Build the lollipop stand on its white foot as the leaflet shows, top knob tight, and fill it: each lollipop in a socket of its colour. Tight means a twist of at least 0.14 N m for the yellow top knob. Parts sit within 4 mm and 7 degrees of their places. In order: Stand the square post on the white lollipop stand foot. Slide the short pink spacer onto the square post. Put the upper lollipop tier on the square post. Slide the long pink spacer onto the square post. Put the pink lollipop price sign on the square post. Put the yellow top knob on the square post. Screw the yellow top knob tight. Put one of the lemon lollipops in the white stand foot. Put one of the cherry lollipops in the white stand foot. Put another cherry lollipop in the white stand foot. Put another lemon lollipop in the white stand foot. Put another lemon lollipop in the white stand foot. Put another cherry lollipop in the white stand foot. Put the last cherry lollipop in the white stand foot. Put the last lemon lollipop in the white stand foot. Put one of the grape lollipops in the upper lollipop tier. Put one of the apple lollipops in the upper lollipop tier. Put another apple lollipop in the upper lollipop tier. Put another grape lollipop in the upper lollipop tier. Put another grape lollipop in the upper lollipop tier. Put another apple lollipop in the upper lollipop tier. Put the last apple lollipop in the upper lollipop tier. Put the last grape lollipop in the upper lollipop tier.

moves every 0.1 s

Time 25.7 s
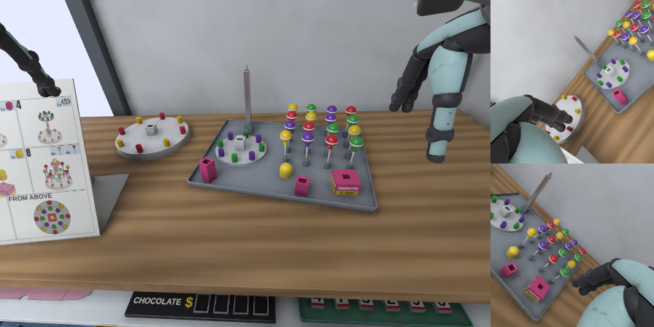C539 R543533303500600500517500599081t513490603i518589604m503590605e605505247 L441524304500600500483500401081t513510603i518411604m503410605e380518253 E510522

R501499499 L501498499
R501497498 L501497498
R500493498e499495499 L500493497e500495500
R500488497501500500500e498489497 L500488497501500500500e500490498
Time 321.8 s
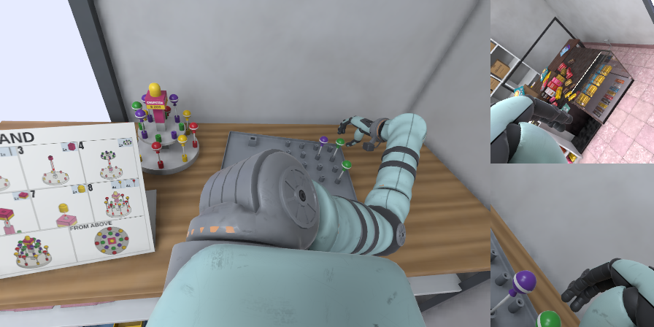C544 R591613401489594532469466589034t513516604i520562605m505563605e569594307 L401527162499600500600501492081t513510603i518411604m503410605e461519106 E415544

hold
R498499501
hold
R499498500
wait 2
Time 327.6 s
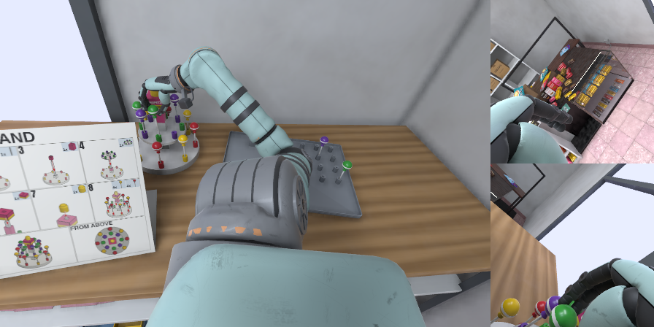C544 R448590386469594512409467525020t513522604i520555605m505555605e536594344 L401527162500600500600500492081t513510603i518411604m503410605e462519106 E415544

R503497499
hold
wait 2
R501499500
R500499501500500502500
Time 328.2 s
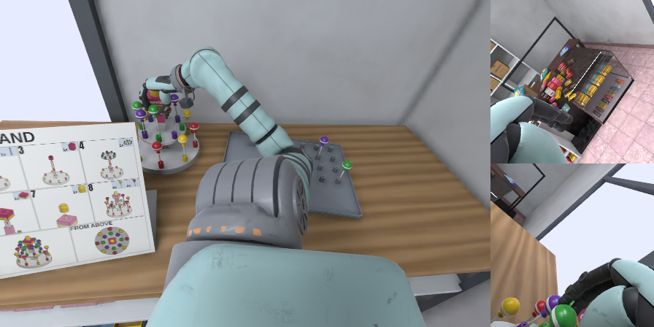C544 R449590386469594512409467525020t513522604i520555605m505555605e536594344 L401527162500600500600500492081t513510603i518411604m503410605e462519106 E415544

R499499501500501504500
R500500501500501504500
R500501501
R500502500
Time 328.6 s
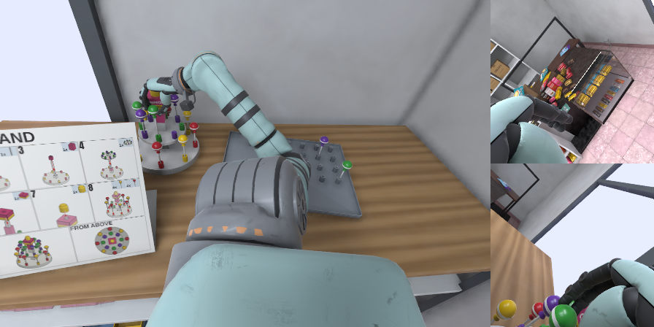C544 R448591387465593512411463526020t513522604i520555605m505555605e535597343 L401527162500600500600500492081t513510603i518411604m503410605e462519106 E415544

R501503500
R501503500
R501504499501500501500
R502504499
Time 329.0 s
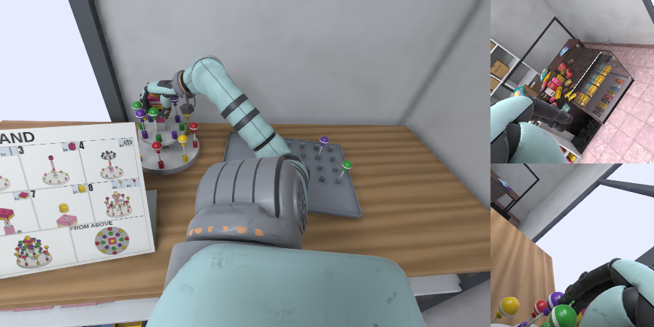C544 R448593387465593513411463526020t513522604i520555605m505555605e535598342 L401527162500600500600500492081t513510603i518411604m503410605e462519106 E415544

R502504499500500502500
R502504499
R502503499500500501500
R502504500500500502500
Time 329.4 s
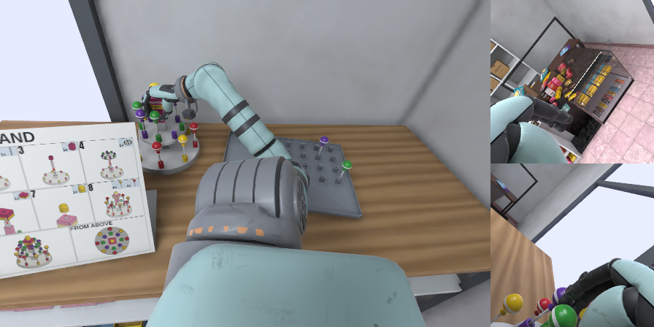C544 R448595387463592513412461526020t513522604i520555605m505555605e535601340 L401527162500600500600500492081t513510603i518411604m503410605e462519106 E415544

R502503500t500506499i500496499m500497499
Rt500501500i500499500m500499500
Rt500499500i500501500m500501500
R501499499t500499500i500502500m500502500
Rt500498500i500502500m500502500
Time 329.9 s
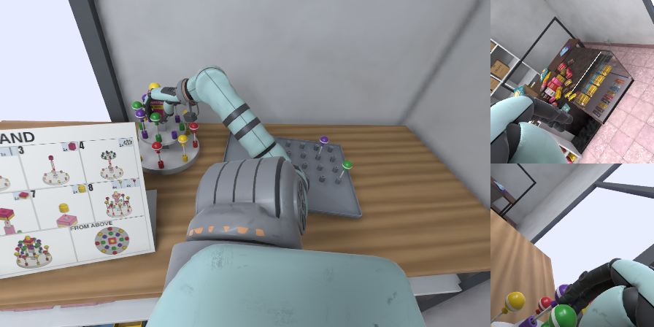C544 R449597387462591513412460526023t513520604i520556605m505556605e535602338 L401527162500600500600500492081t513510603i518411604m503410605e462519106 E415544

Rt500498500i500503500m500503500
Rt500497500i499503500m500503500
Rt500499500i500504500m500503500
Rt500499500
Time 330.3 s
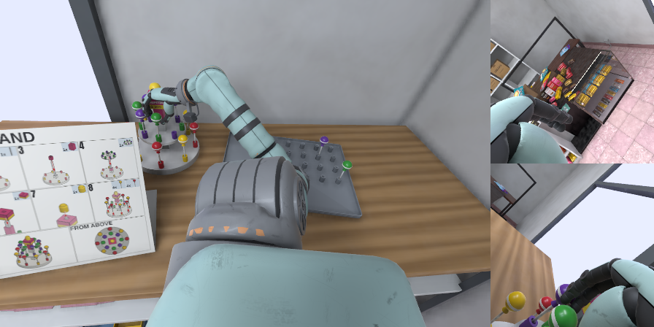C544 R449597387462591513412460526029t513518604i520560605m505560606e535602338 L401527162500600500600500492081t513510603i518411604m503410605e462519106 E415544

hold
hold
hold
R504490498
R510482497t500498500i500501500m500502500
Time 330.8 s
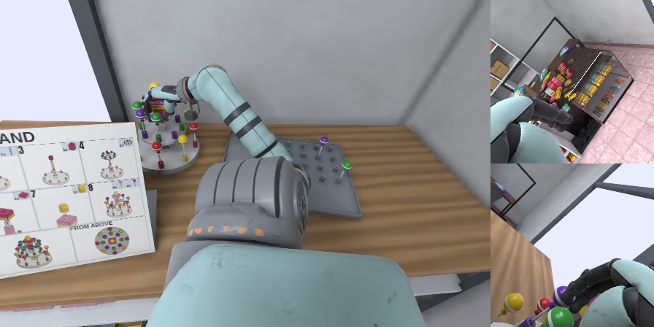C544 R450594387462592512412460526031t512518604i520561605m505561606e536601339 L401527162500600500600500492081t513510603i518411604m503410605e462519106 E415544

R521483496500501500500e514495497
R532488494500503500500
R543496494500506500500
R552502494499507500500
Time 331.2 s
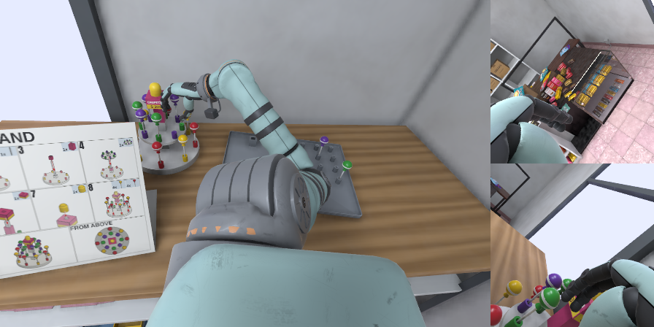C544 R465591385462591515414460531034t512516604i520562606m505562606e545600334 L401527162500600500600500492081t513510603i518411604m503410605e462519106 E415544

R555505494499507499500e531504467
R555507494499507499500e527505465
R554507494499508499500e526503463
R554507494499508499500e524501463
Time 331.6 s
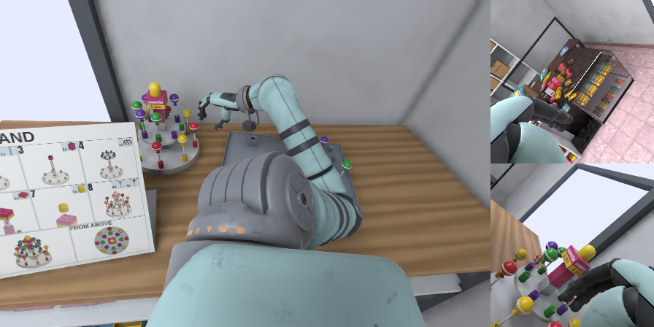C544 R489594383465592518418461542034t512516604i520562606m505562606e558601319 L401527162499600500600500492081t513510603i518411604m503410605e461519106 E415544

R554507494499508499500e521499463
R555507494500509499500e518498464
R555506494500509499500e515498464
R554507494499509499500e512497468
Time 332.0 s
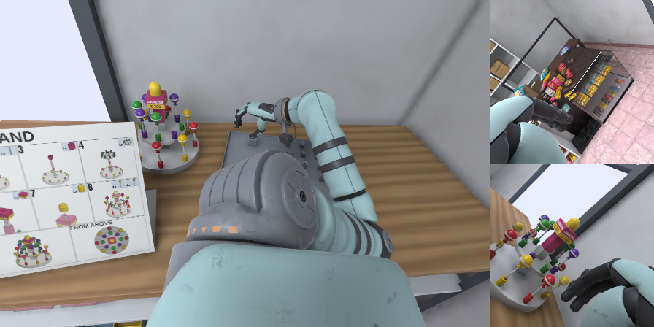C544 R513597381468592522424461552034t512516604i520562606m505562606e565601303 L401527162499600500600501492081t513510603i518411604m503410605e461519106 E415544

R555507495499509499500e509496471
R554507495499509499500e508496473
R554507495499509499500e507495476
R554507495499508499500e506495479
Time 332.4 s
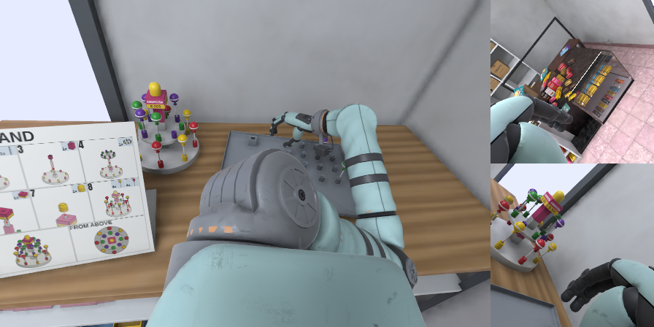C544 R537601378472593525431463562034t512516604i520562606m505562606e569599291 L401527162499600500600501492081t513510603i518411604m503410605e461519107 E415544

R554507495499508499500e505494483
R554507495499509499500e504494486
R553507495499509499500e504494489
R553507494499508499500e505493492
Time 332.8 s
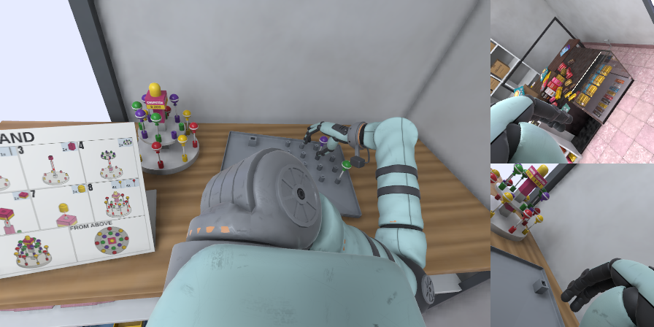C544 R561604376476593527439464571034t512516604i520562606m505562606e571597285 L401527162499600500600501492081t513510603i518411604m503410605e461519107 E415544

R553507495499508499500e506492495
R552507495499508498500e506491498
R549508496499507498500e505492503
R543510498499506499500e504494506
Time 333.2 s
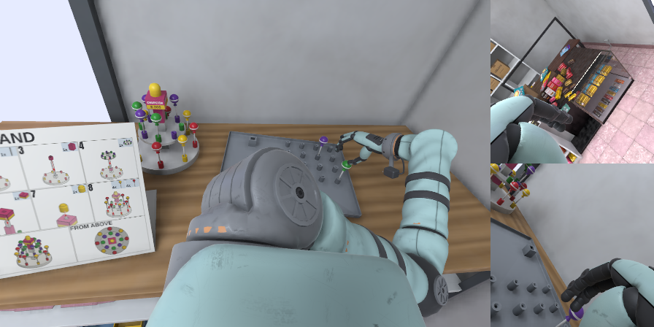C544 R583608374480594529447465577034t512516604i520562606m505562606e573594284 L401527162499600500600501492081t513510603i518411604m503410605e461519107 E415544

R528512501499505499500e501499506
R512513503
R502508503500501499500
hold
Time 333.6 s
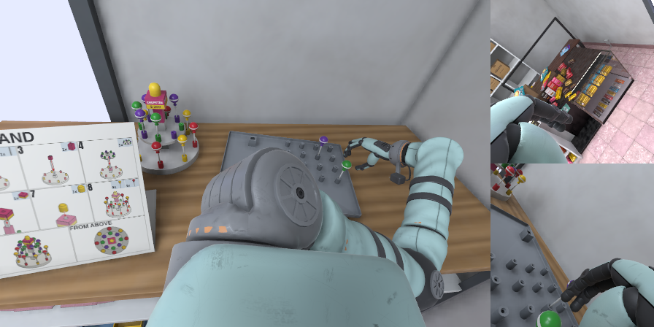C544 R589613375481594529449466579034t512516604i520562606m505562606e573594286 L401527162499600500600501492081t513510603i518411604m503410605e461519106 E415544

hold
hold
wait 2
R499499501
R498499501
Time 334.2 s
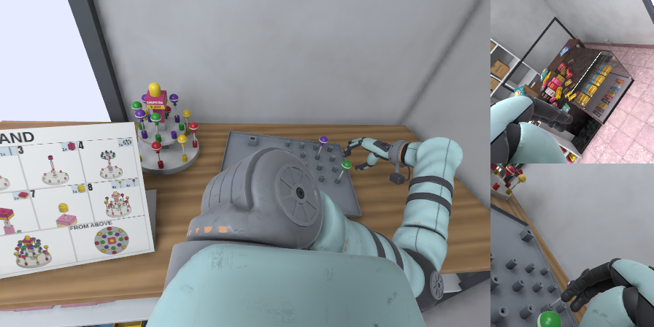C544 R588613375481594529449466579034t512516604i520562606m505562606e573594286 L401527162499600500600501492081t513510603i518411604m503410605e461519107 E415544

hold
hold
hold
R499503502
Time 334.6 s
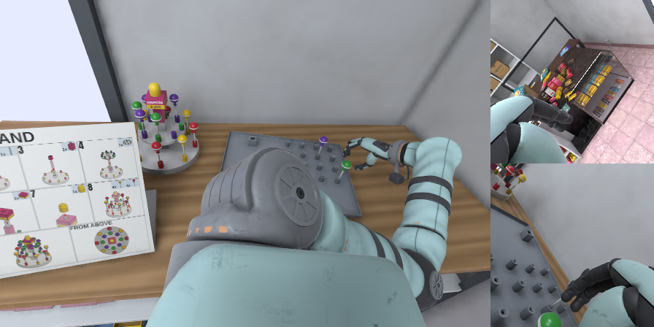C544 R588613375482594529449466579034t512516604i520562606m505562606e573594286 L401527162499600500600501492081t513510603i518411604m503410605e461519107 E415544

R498507504
R497510504
R497511504t500503501i500496500m500497500
R498508503t500505501i500494500m500494500
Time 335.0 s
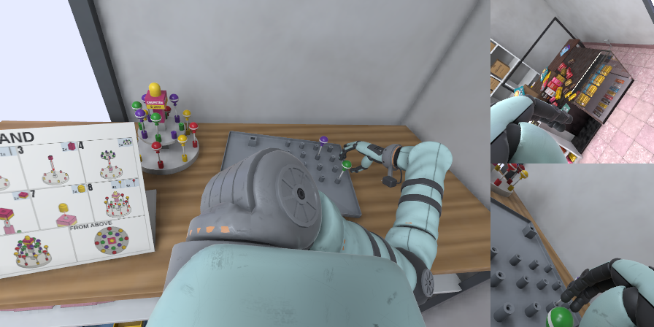C544 R587617376481594529449466579033t512516604i520562606m505562606e572596287 L401527162499600500600501492081t513510603i518411604m503410605e461519106 E415544

R499504502t500505500
R499501501t500506500i500494500m500494500
Rt500506500i500494500m500494500
Rt500501500i499494500m500499500
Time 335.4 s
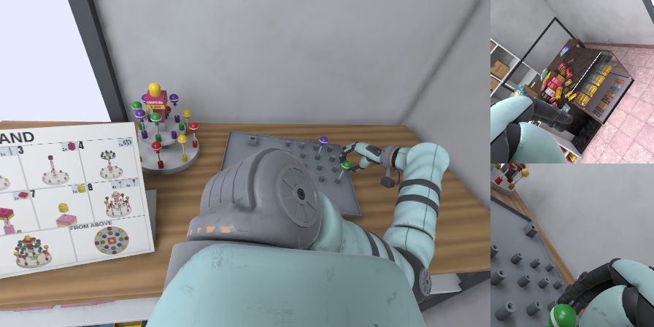C544 R587619377481594529449466579021t512521605i521555606m505555606e571597288 L401527162499600500600501492081t513510603i518411604m503410605e461519107 E415544

Rt501504499i499498499m500498499
Rt501509497i499497498m500496498
Rt501512497i499497498
R499498500t501509498
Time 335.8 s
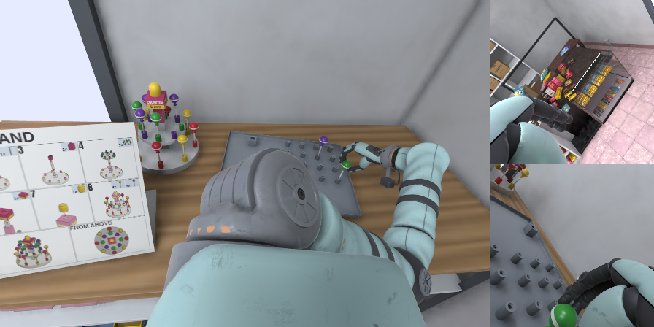C544 R587619377481594529449466579020t513522605i520555605m505555606e571597288 L401527162499600500600501492081t513510603i518411604m503410605e461519106 E415544

R499490500
R498482500
R491478501
R481478504m500496498
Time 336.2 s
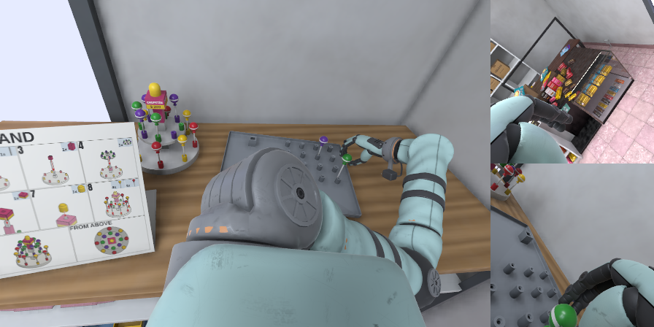C544 R584611377482594529449466579020t513522605i520555605m505555606e573594287 L401527162499600500600501492081t513510603i518411604m503410605e461519107 E415544

R467481507t500509498i499495499
R455485509t500511497m500495498e495508499
R449488511500499501500e493510503
R448489511t501511497e495507506
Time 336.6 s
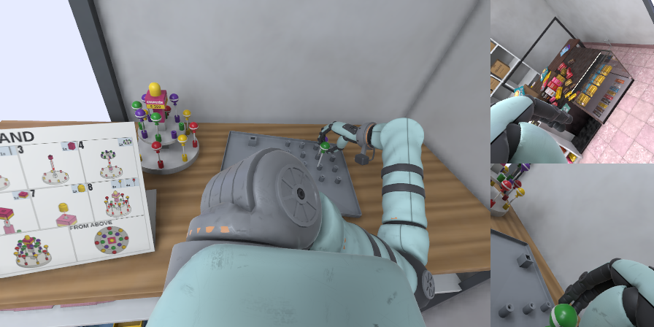C544 R565605381482594528449466579020t512523604i520555605m505555605e571596286 L401527162499600500600501492081t513510603i518411604m503410605e461519107 E415544

R449489511500499501500i499494498e496505508
R449489511e496505512
R449488511e496504515
R449488511500499501500e495504519
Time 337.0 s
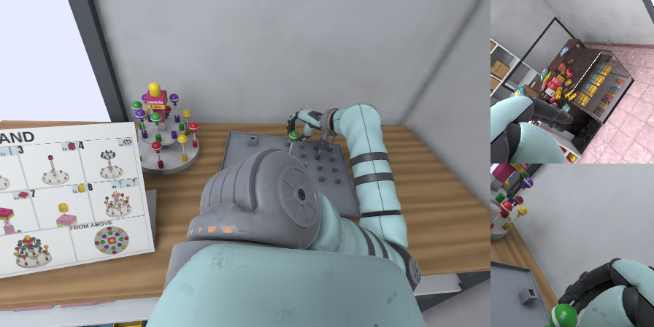C544 R542601386481594528449466579020t512523604i520555605m505555605e570598291 L401527162499600500600501492081t513510603i518411604m503410605e461519107 E415544

R449489510e495503522
R449489510500499501500e494502525
R449488510e492501529
R449488511e490501532
